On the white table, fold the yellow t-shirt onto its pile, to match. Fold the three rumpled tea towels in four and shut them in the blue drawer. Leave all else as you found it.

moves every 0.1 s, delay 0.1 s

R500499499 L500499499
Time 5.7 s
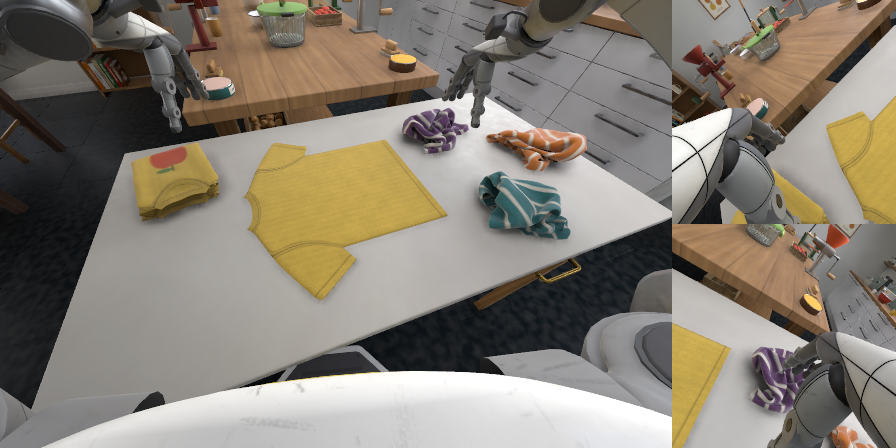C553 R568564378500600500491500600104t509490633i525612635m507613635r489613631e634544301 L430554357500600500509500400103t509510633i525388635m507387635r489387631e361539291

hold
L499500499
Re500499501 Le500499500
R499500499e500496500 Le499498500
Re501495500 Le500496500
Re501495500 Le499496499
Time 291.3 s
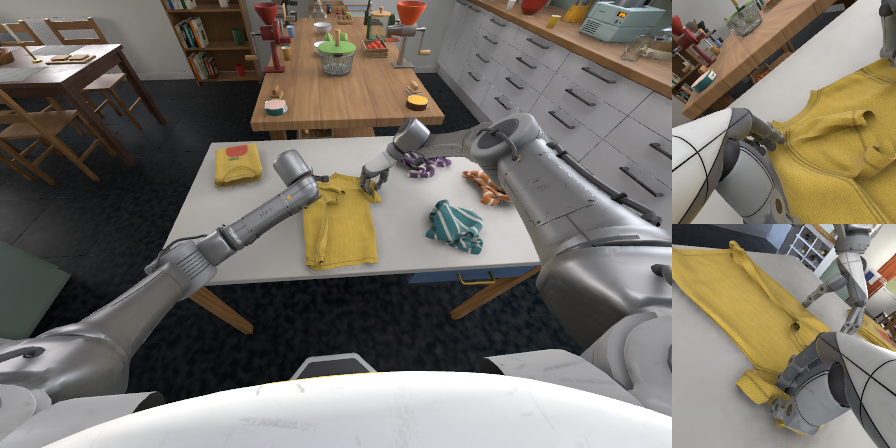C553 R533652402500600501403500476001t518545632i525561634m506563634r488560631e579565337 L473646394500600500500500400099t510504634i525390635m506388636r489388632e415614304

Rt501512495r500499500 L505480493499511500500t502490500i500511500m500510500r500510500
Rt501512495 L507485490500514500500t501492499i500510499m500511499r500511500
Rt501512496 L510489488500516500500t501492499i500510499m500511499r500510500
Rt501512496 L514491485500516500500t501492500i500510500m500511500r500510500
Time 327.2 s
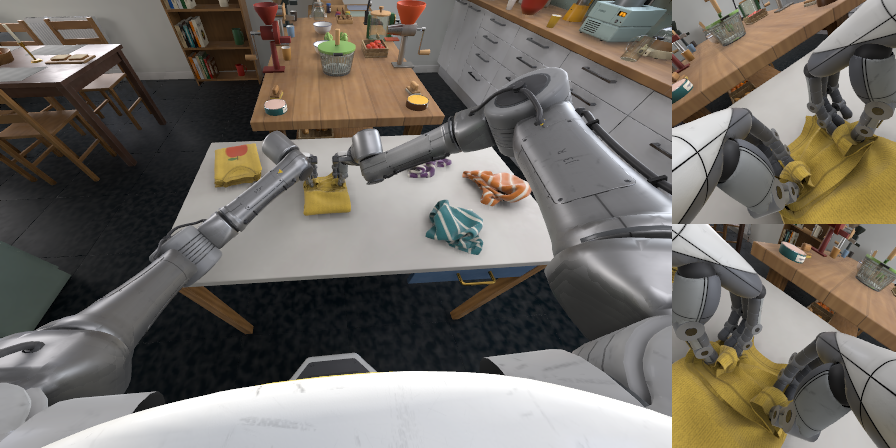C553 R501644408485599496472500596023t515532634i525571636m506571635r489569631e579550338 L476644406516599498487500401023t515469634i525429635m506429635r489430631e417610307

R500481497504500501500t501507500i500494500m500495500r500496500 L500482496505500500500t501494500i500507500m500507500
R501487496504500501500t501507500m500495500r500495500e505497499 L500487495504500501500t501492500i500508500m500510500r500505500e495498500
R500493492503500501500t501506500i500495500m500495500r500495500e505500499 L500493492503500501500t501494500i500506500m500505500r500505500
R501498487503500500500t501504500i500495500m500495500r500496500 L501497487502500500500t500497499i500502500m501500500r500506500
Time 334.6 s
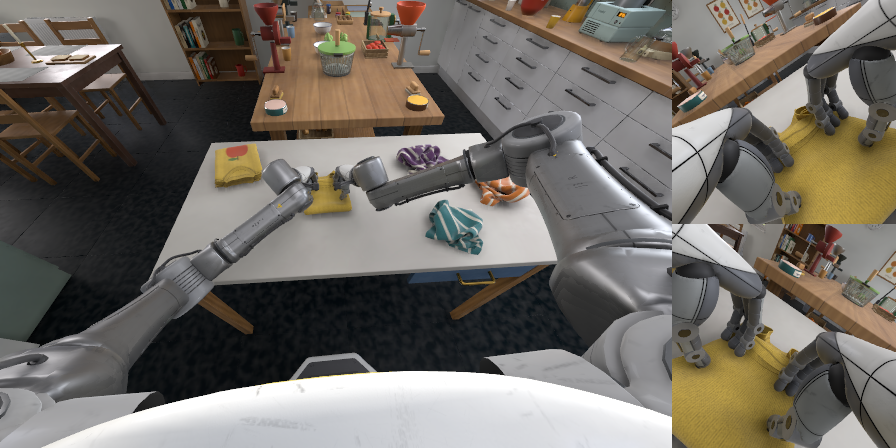C553 R501649397483598508472487595032t515526634i524572636m506575635r488573631e589563334 L477649395515598511487513402031t514474634i525428635m507426635r489427631e413621296

R500499505t499492500i500506500m500507500r500506500 L499499505t499507500i500494500m500495500r500494500
R500500504m500505500 L499499505t499504500i500497500m500497500r500497500
R500500504t499492500i500507500m500508500r500506500 L499499505t499506500i500495500m500495500r500495500
R500500505i500504500m500501500 L499499505t499503500
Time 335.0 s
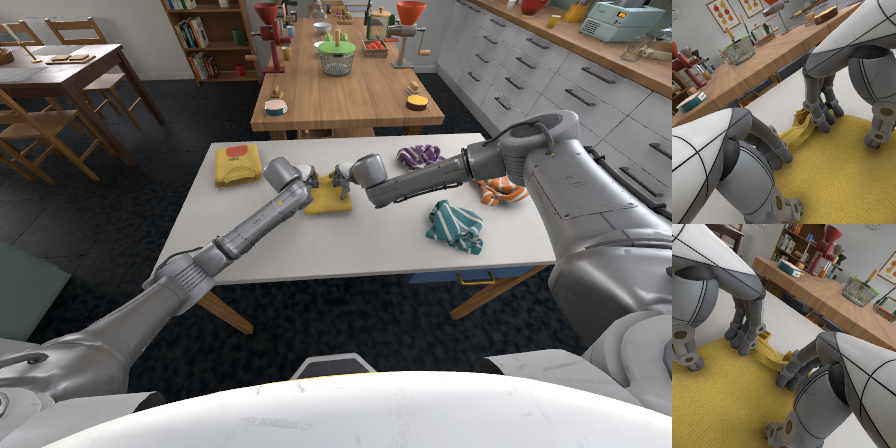C553 R501649399483598508472487595046t513518634i524578636m506583635r488579631e588563335 L477649398515598511487513402043t513481634i525422635m507422635r489421631e414620297

R500500505t499492500i500506500m500502500r500506500 L499500504t499506500i500494500m500494500r500494500
R500500505 L500500504t500502500i500497500m500497500r500497500
R500500505t499493499i500507500m500504500r500507500 L500499504t499505499i500494500m500495500r500495500
R500500505t499496500i500504500m500502500r500503500 L500499505t500502500i500497500m500497500r500497500
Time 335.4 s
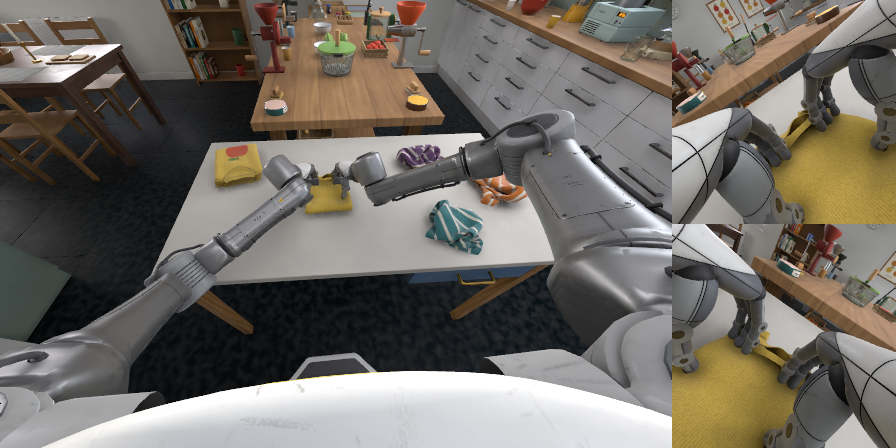C553 R501649402483598508472487595059t512511634i524585636m506586635r488586631e586563335 L477649400515598511487513402054t513486634i525417635m507416635r489416631e415619299

R500500504t499494500i500506500m500505500r500505500 L500499505t499505500i500494500m500494500r500494500
R500500503t499493500i500507500m500507500r500507500 L499499504t499507500i500493500m500492500r500492500
R500500502t498490499i500510500m500510500r500510500 Lt498511499i500490500m500490500r500490500
Rt498487499i500510500m500511500r500511500 L500500500t498513499i500489500m500489500r500490500
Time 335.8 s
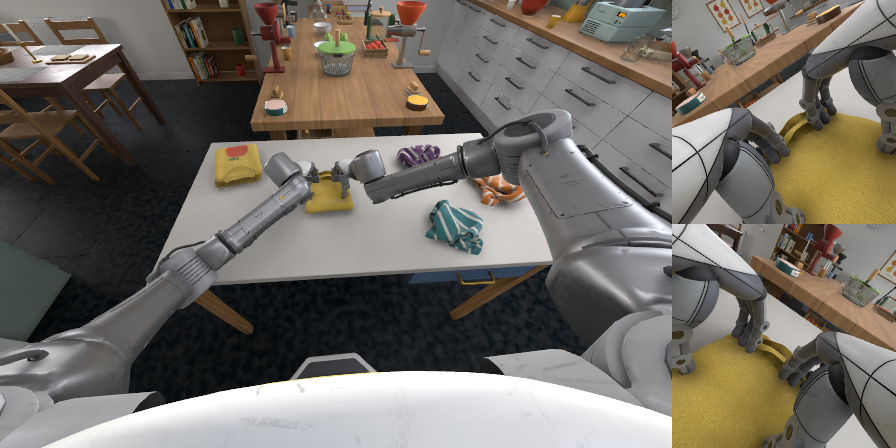C553 R501649404483598508472487595073t511504633i524593636m507593635r488594631e586563336 L476649402515598511487513402068t512493633i525409635m507408635r489408631e415618300

Rt498485498i500511500m500511500r500511500 Lt498515498i500489500m500489500r500489500
Rt498484498i500510500m500511500r500510500 Lt498514498i500489500m500489500r500489500
Rm500507500 Lt498511499i500492500m500492500r500491500
Lt500501501m500495500
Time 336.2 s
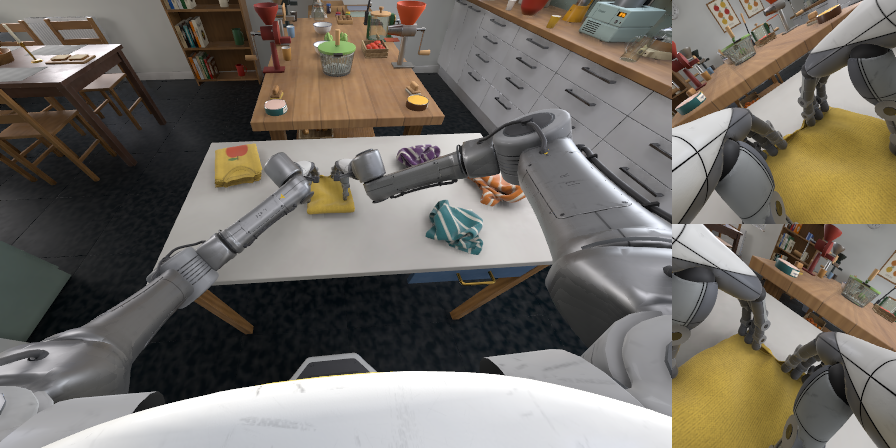C553 R501649404484598508472487595098t509492632i525606636m507605635r488606632e586562336 L477649402515598511487513402096t509508632i525396636m507396635r489395632e416618300

Rt500498499 Lt501495502
Rt500501500
Rt500502501
R500498499t500503501 L500498499
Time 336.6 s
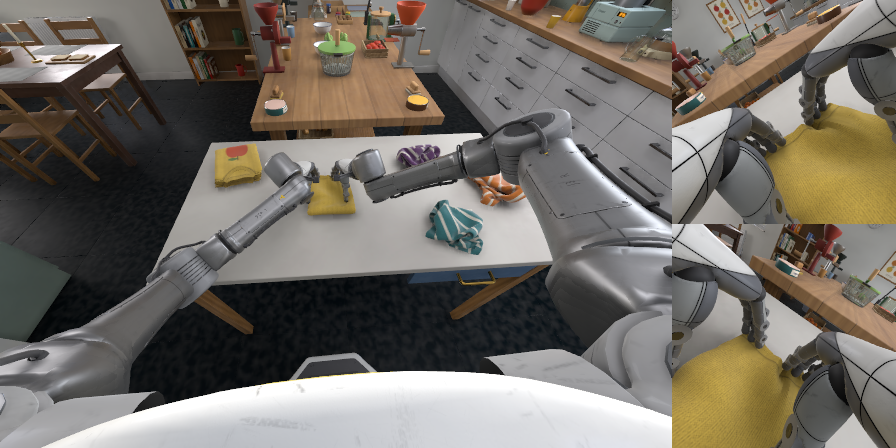C553 R501649404484598508472487595104t508486631i525609636m507609635r488609632e586562336 L477649402515598512487513402100t509508633i525391636m507391635r489391632e416618300

R500492499t501504502 L500491500t500499500
R500485499501500500500t501506502i500499500m500498500r500499500 L499483500t500497500i500501500m500502500r500501500
R500479499502499500500t501509501i500495500m500494500r500495500 L500478499t501494500i500505500m500505500r500504500
R501477495t502511501i500492500m500491500r500492500 L501477495t501492500i500508500m500508500r500508500
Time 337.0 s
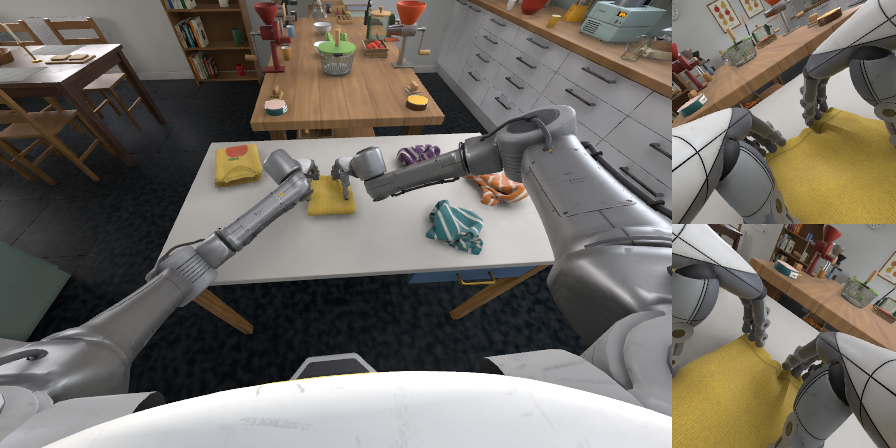C553 R501645404484598509472487595100t509492633i525608636m507608635r488608631e587559335 L476645402515598512487514402097t509505633i525392636m507392635r489391632e415617301

R503479485501500500500t502511500i500490500m500490500r500490500 L503479485t502490500i500510500m500510500r500510500
R505483475501500500500t502510500i500490500m500489500r500490500e513487496 L504483475501500500500t502490501i500510500m500511500r500511500
R507488468501500500500t502510500i500490500m500489500r500489500 L505489468t502489501i500510500m500511500r500511500
R507493466501500500500t502510500i500490500m500489500r500489500 L506494466501500500500t502489500i500510500m500511500r500511500
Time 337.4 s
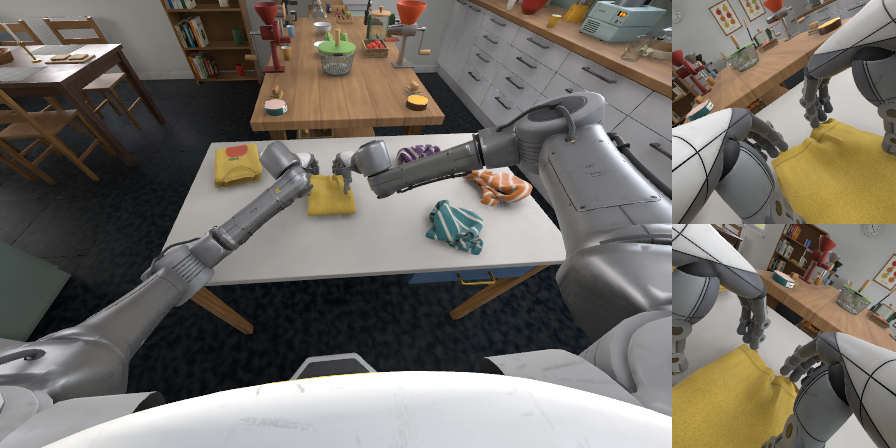C553 R502638399484598511472485595076t511504634i524597636m507596635r488598631e591555334 L478637397515598512487514402076t511495634i525403636m507403635r489402632e413617300

R506499467t502511500i500490500m500489500r500489500 L506498467t502491500i500511500m500511500r500511500
R504502469500500500500t502510500i500490500m500489500r500489500 L505501469500501501500t501492500i500511500m500511500r500511500
R504504472501500500500t502510500i500489500m500490500r500489500e508505496 L504504472500501501500t501491500i500511500m500511500r500511500e494510487
R503506475t501509500i500494499m500495500r500495500 L503506475500500500500t501491500i500505500m500505500r500505500e495509487
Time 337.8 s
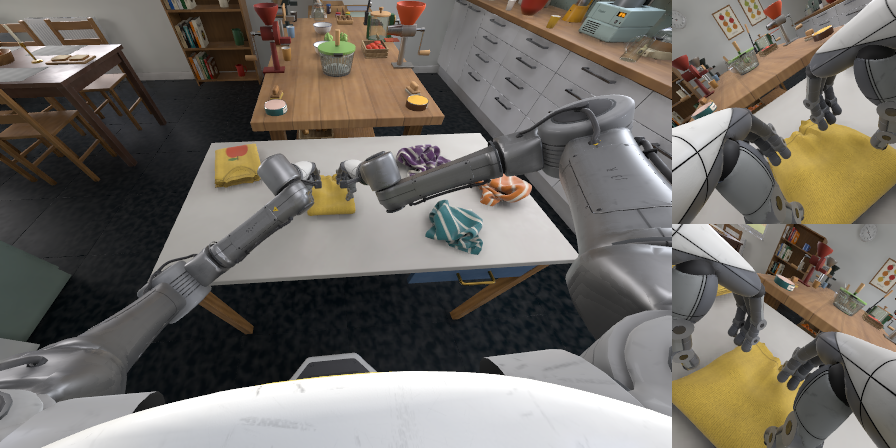C553 R505636384483598513472483595047t513518634i524583636m507580635r488582632e600556330 L480636382514598514487516402047t513482634i525419636m507419635r489418632e410624291

R502505480t500502500i500495499m500497500r500496500 L502506480500500500500t500497500i500504500m500504500r500504500e497508489
R501505485t500503500i500498500 L502505485t500497500
R500503491t500501500 L501503491500500500500t500498499i500504499
Rt500508498i500495499m500497499 Lt501491498i500506498m500503499
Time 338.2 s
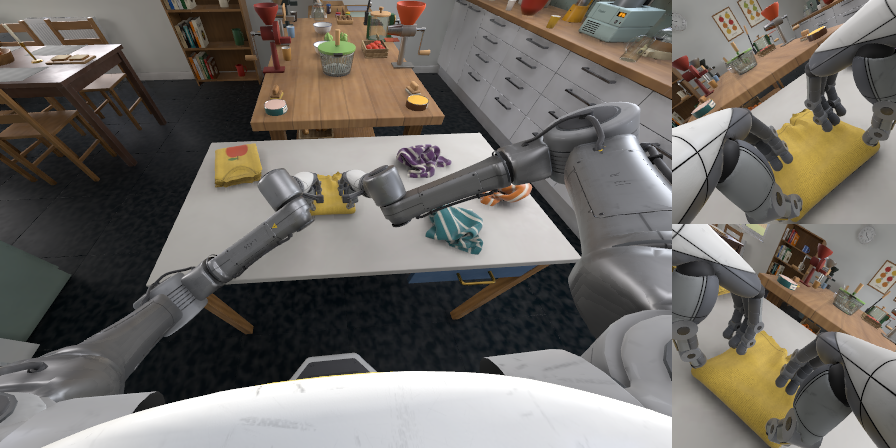C553 R506639377483598513472482594036t514524634i524576635m506576635r488576632e601557329 L481638375514598515487517402035t514476634i525424636m507424635r489423632e409627288

Rt500501500i500499500m500499500 Lt500499500i501500500m499500500
Li500498501m500499500
R500500499i500503501m500502501r500501500 Lt499504501i500496501m500497500r500499500
R500504499 L500503499m500498500
